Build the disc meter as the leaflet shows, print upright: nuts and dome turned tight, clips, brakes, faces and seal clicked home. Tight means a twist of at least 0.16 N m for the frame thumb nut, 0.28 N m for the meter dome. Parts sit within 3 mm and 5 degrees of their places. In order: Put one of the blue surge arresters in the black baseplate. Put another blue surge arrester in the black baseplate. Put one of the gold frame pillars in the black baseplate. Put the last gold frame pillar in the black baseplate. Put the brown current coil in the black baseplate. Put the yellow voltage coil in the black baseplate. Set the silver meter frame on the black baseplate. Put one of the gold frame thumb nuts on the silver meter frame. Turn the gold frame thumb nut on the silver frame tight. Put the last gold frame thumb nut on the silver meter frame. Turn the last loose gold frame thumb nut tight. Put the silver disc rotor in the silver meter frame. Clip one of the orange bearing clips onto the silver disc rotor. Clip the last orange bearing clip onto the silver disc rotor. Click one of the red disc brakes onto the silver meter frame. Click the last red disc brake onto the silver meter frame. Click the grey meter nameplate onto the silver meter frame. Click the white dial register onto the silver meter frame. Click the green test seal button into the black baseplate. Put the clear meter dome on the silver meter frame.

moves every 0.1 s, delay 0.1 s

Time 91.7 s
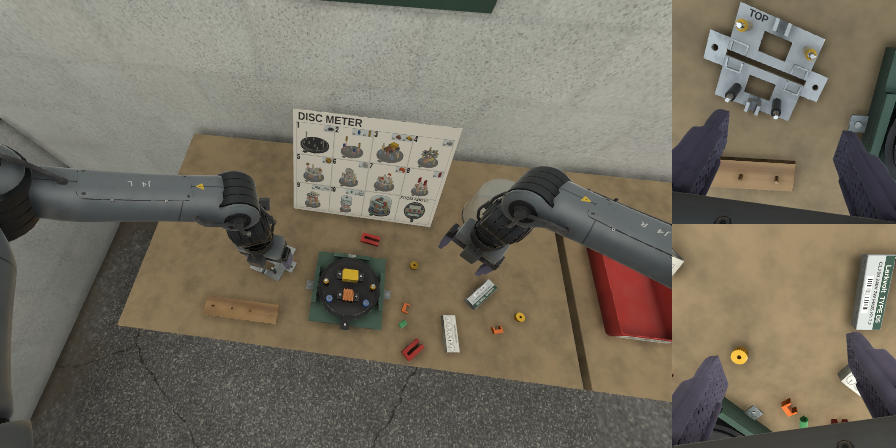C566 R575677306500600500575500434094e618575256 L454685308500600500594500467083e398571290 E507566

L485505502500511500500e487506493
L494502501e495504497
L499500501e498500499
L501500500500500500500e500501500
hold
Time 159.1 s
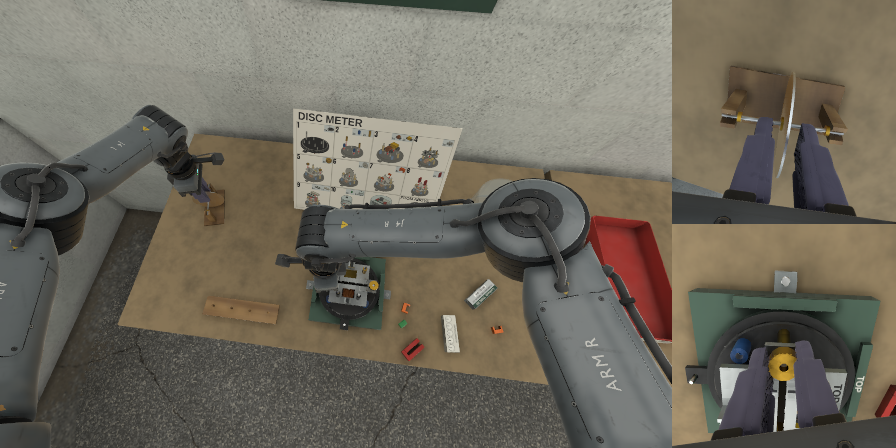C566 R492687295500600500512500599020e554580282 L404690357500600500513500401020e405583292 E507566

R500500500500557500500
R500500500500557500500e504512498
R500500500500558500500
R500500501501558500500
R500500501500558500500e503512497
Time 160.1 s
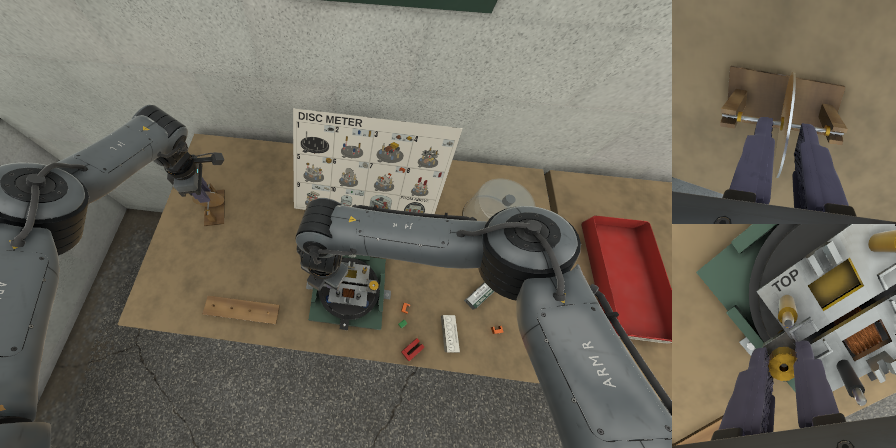C566 R492687295500600500572500430020e558589280 L404690357500600500513500401020e405583292 E507566

R500500500500558500500e500500500
R500500500500558500500e500500500
R500499500500557500500e499501500
R500499500500558500500e499498501
R500499500500558500500e500501500
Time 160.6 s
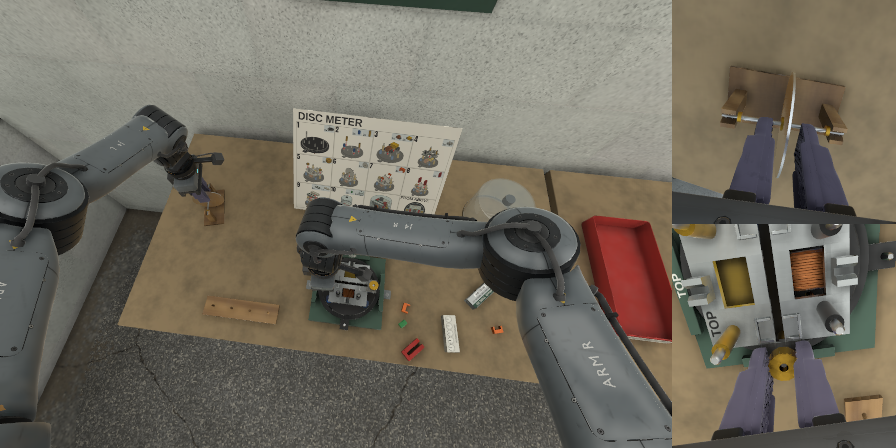C566 R492687295500600500469500405020e558589280 L404690357500600500513500401020e405583292 E507566

R500499500500558500500e500501500
R500499500500558500500
R500499500500558500500e504512496
R500499500500555500500
R500499500500535500500
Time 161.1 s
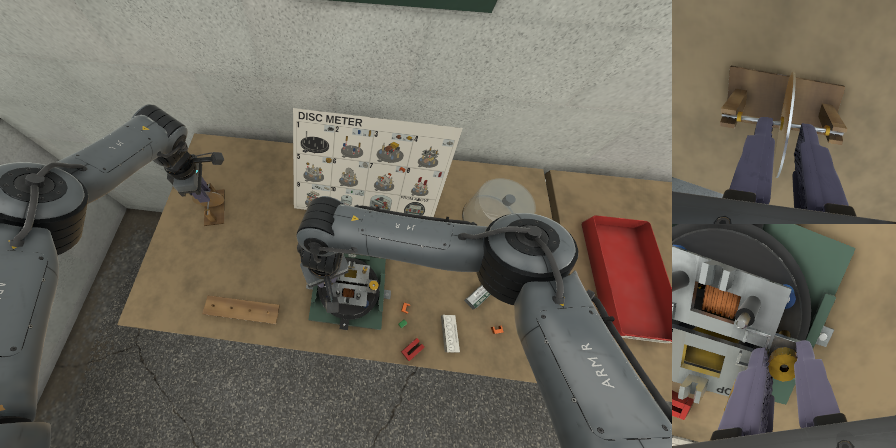C566 R492687295500600500402500481022e559594278 L404690357500600500513500401020e405583292 E507566

R500500500
hold
hold
R500500501500502500510 L500500500500500500480
hold
hold
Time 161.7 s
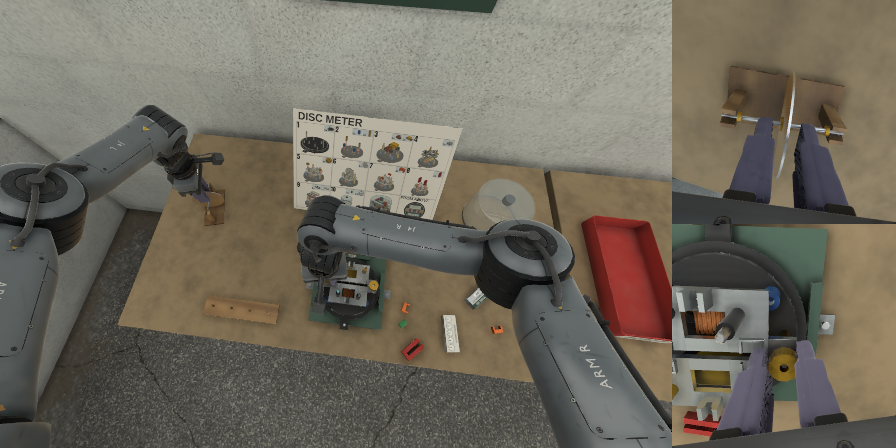C566 R492687295500600500400500492022e559595278 L404690357500600500513500401020e405583292 E507566

hold
R500500500
hold
R500494499e501491503 L501493499
R501483500500499500500e502481506 L502482498
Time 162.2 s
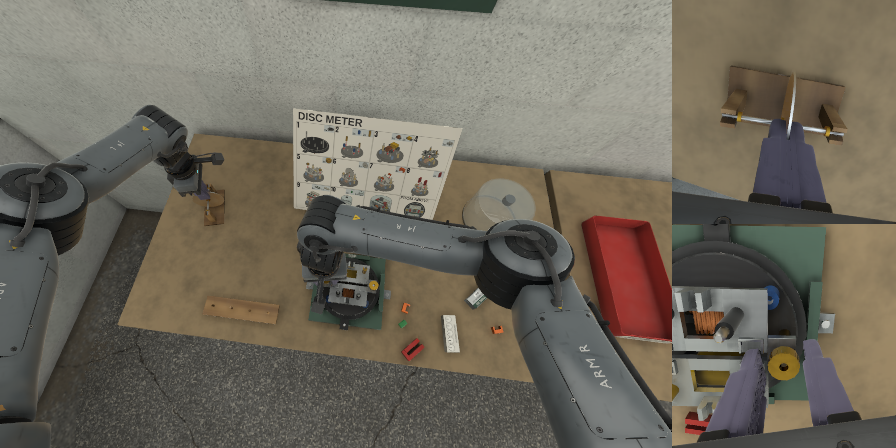C566 R492687295500600500400500493032e559593279 L404690357500600500513500401001e404582292 E507566

R509476499500497501510e511471508 L507472491
R524474494499495500500e525468506 L516465479500502500500
R540477489499492500500e538474501 L527465469500503500500
R550483487500488500500e549479495 L534469463500503500500
R556488486500482500500e551474491 L538474461499503500500
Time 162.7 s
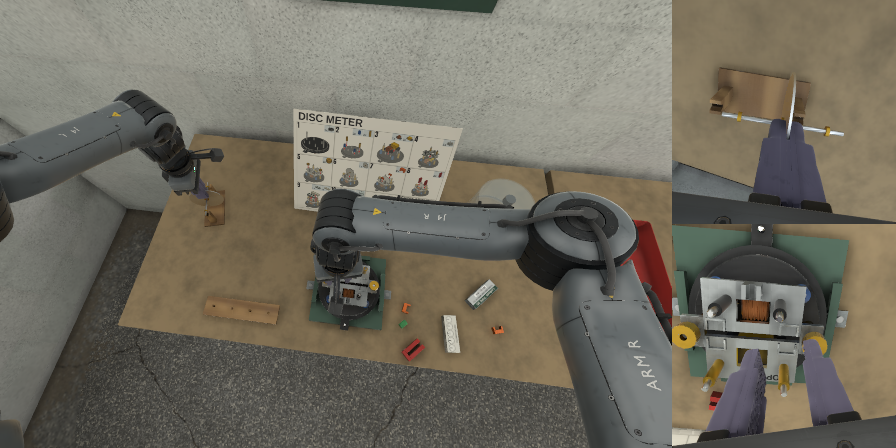C566 R505675292500600500402500482032e576579280 L413673347500600501510501401001e388567285 E507566

R557492485500477500500e549474487 L540478461499503500500
R558496486499472500500e551482481 L543481462499504500500
R557500485499467500500e549486477 L545485462499504499500
R556502486500462499500e547493473 L547487464499504499500
R553504487500458499500 L548489465499504500500
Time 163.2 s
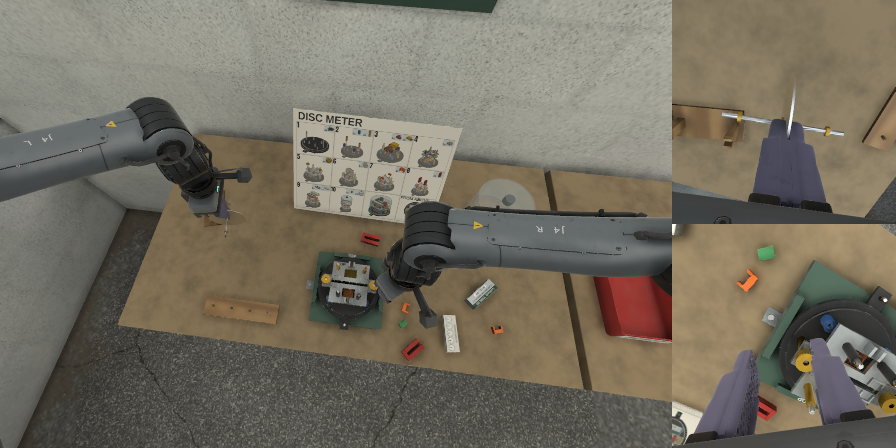C566 R537672284500600500424500435042e604569268 L436662326500600500503500400001e386561283 E507566

R549506487500456500500 L549491467500504500500
R546507489500455500500 L551494469500504500500e526496515
R543509490500455500500e528495472 L552496470499504500500e535497518
R540510490500455500500 L553497473499503500500e538500518
R538511491500454500500e524505469 L555500475500503499500e543504517
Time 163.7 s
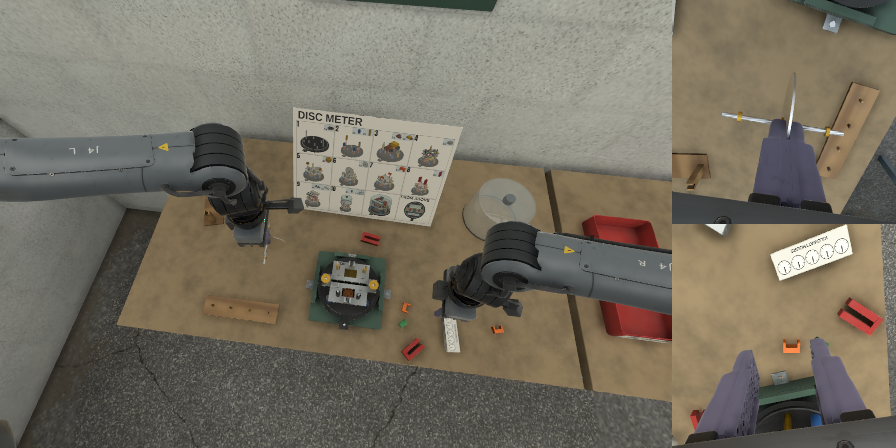C566 R563675277500600500498500400042e622567252 L464658308500600500496500400001e402559292 E507566

R537513490500454500500e523511467 L555504476500504500500e548506516
R536514490500455500500e520510468 L555506479499504500500e553508513
R536515491500455500500e518511469 L556509482499503500500e555509511
R535516492501455500500e515510469 L552513484500502499500
R535518492501454500500e512509472 L545518488500502499500
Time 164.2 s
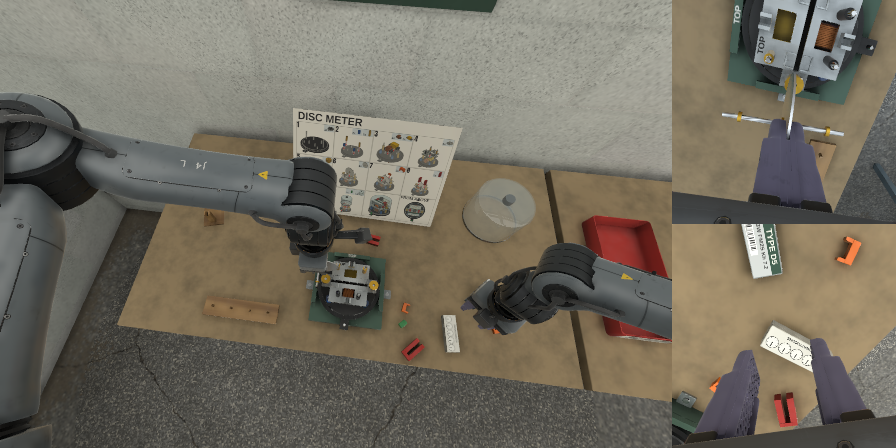C566 R583683272500600499575500434042e633572234 L495661296500600500489500401001e431564298 E507566

R534519491500455500500 L532521492500502500500
R534519491500458500500 L516519497
R530517493501464500500e506508479 L505513500
R523513494501473500500 L501506500
R515508496500484500500 L500501500
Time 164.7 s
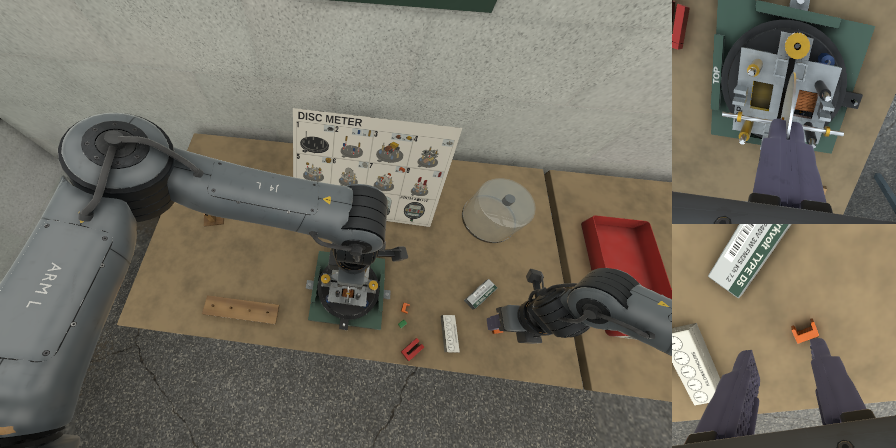C566 R601693267500600500600500504042e637576222 L507671293500600500487500401001e441570298 E507566

hold
hold
R499500500500500500500
hold
R500506500 L500502500500501500500
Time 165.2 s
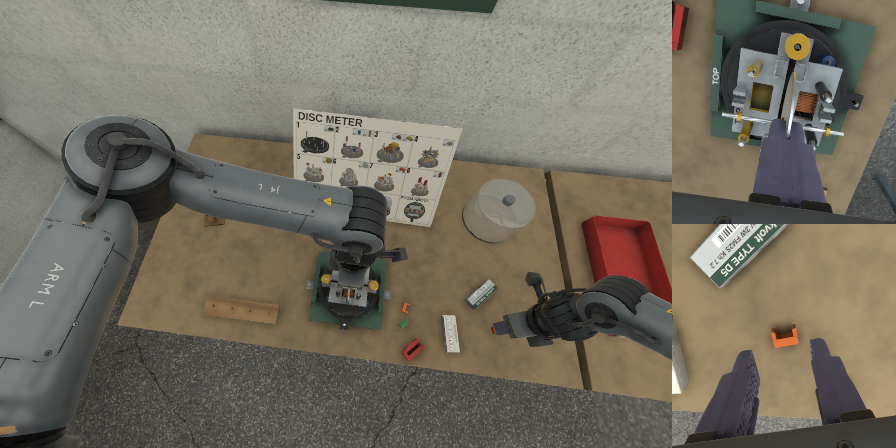C566 R604695267500600500599500513042e637576222 L507671293500600500487500401001e441570298 E507566

R500516499500499500500 L500506500
R499523499 L499511500500501500500
R500525499 L500514500
R500522500 L500515500
R500516500 L500515500
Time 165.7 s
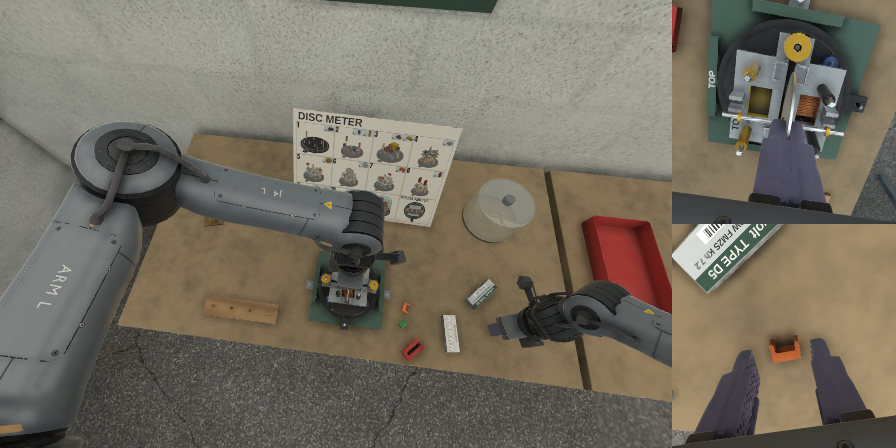C566 R604704266500600500599500514042e635580225 L507675293500600500486500401001e442573298 E507566

R500510500 L500513500
L500510500
L500506501
hold
L500501500
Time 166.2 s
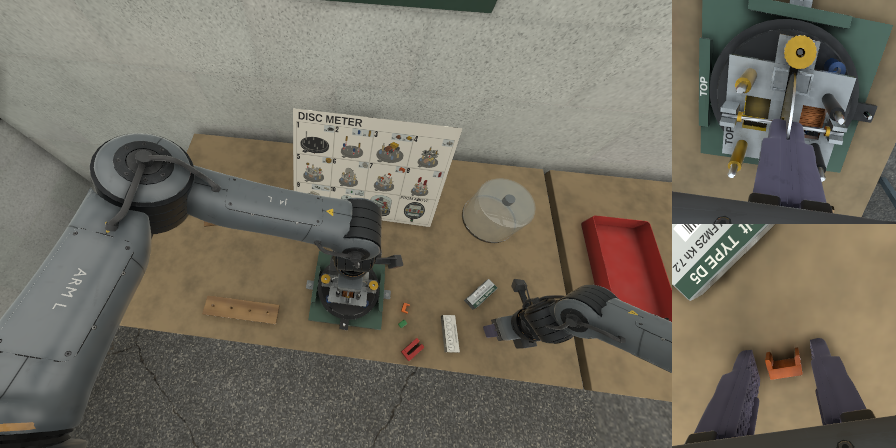C566 R604709266500600500599500514042e634583227 L507681293500600500486500401001e443577297 E507566

hold
hold
R499500501500500500472 L500501500500500500512
hold
hold
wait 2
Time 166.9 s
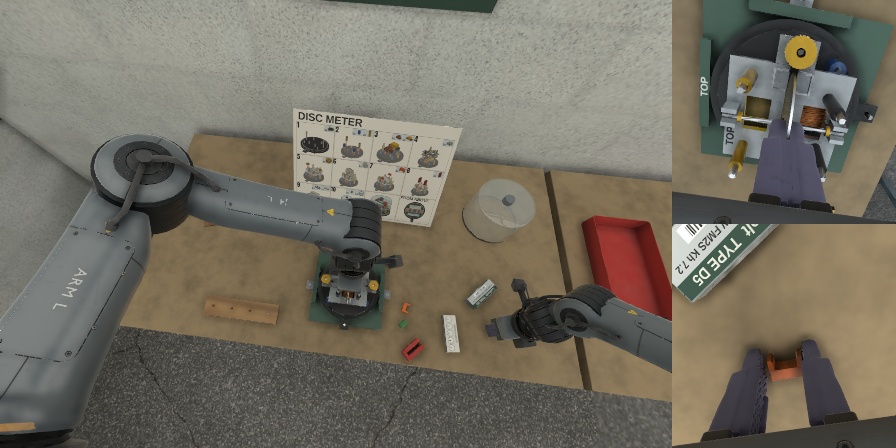C566 R604709267500600500599500514023e634583228 L507682293500600500486500401009e443577297 E507566

hold
R499495500500498500500 L500494499
R497487500500494500500 L500483499
R490483501500484500500e503495495 L497476501500499500527
R478487502500470500500 L492476502500498500500
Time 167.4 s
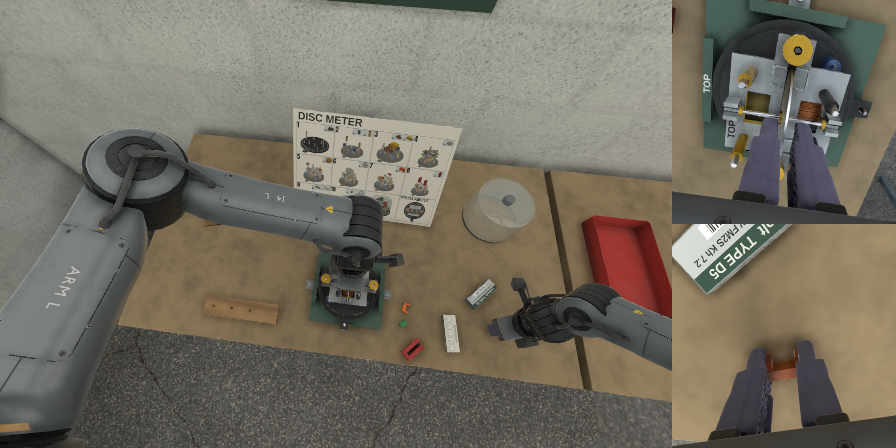C566 R602704267500600500596500527023e635581226 L507675293500600500487500401027e441573298 E507566

R469493502500462500500 L479482503500494500500
R467498503500460500500 L463489505500489500500
R473504501499467500500 L450494506500484500500
R484511500500480500500 L444499507500481500500
R494512500500490500500 L442503508499479500500
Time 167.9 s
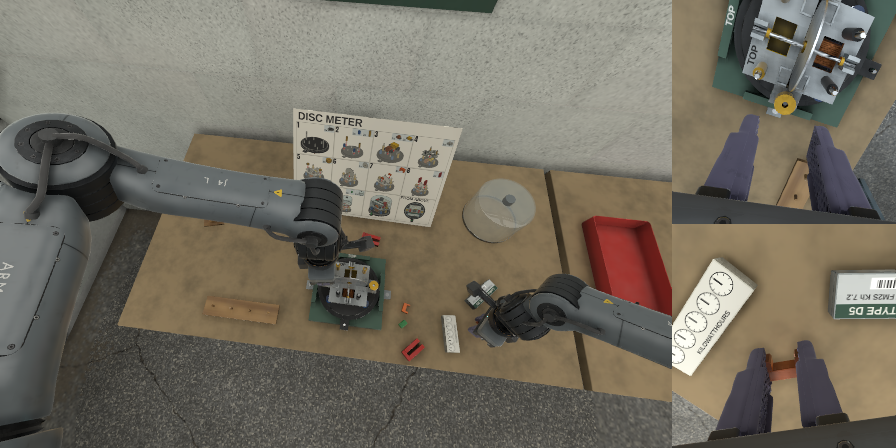C566 R588704268500600500563500578023e631583235 L485669296501600501510501401040e419570297 E507566

L443505507499478501500
L443507507500478501500e448500482
L443509507500479500500e449499478
L445509507500481500500
L451507506500484500500
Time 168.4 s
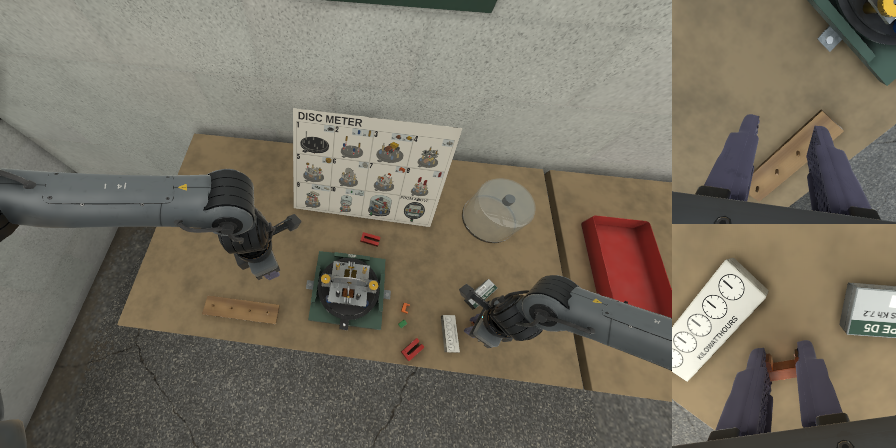C566 R587706268500600500561500580023e630584236 L456673300500600500546500411040e395570289 E507566

L461506505500488500500
L472504504500493501500
L483502502500496501500
hold
hold
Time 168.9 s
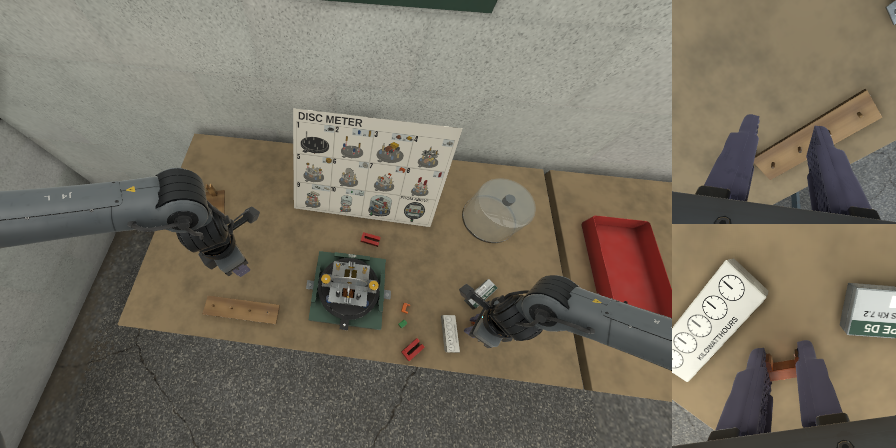C566 R587706268500600500561500579023e630584236 L440675302500600500560500420040e380571279 E507566

R500500500
hold
R499502500
R499506500
R499508500
